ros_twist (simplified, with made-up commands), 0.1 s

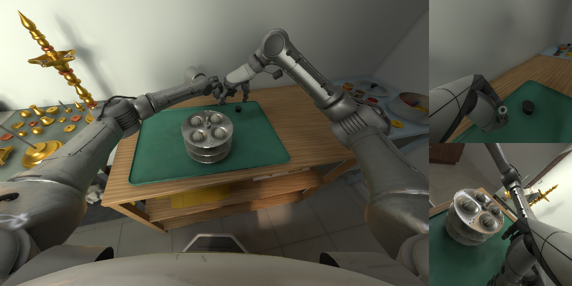R 645 -65 181, 13 3 -99, -17 98 1, 63, tips 10 -3 134, 16 106 135, 7 47 80, -11 44 71. L 818 -38 67, -11 -48 -87, -97 24 -1, 5, tips 16 -35 133, 17 -65 135, 7 -48 68, -11 -45 61. Camera 134 1 536, 63 1 -78, 2 -100 0

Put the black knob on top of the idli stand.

right_twist: {linear: {x: 0.177, y: -0.066, z: -0.125}, angular: {x: 0.00, y: 0.19, z: -0.49}}
right_gripper: {position: 0.073}
right_thumb: {thumb_x: 0.004, thumb_y: -0.015, thumb_z: -0.001}
right_index: {index_x: 0.009, index_y: 0.008, index_z: 0.000}
right_middle: {middle_x: 0.000, middle_y: 0.000, middle_z: 0.000}
right_ring: {ring_x: 0.000, ring_y: 0.000, ring_z: 0.000}
left_twist: {linear: {x: -0.113, y: 0.113, z: 0.183}, angular: {x: 0.00, y: -0.01, z: -0.26}}
left_gripper: {position: 0.000}
left_thumb: {thumb_x: 0.000, thumb_y: 0.000, thumb_z: 0.000}
left_index: {index_x: 0.000, index_y: 0.000, index_z: 0.000}
left_middle: {middle_x: 0.000, middle_y: 0.000, middle_z: 0.000}
left_ring: {ring_x: 0.000, ring_y: 0.000, ring_z: 0.000}
